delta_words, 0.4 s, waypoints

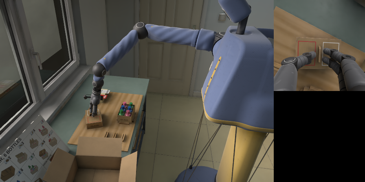R -311 970 1291, -22 98 3, -22 -8 97, 20, tips 0 -22 176, 15 21 179, -15 20 178. Base. Camera 1060, 0 52 86, 100 -1 0

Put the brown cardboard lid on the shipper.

R right 0 close 9t500504500i500493499m500495500 B500500500
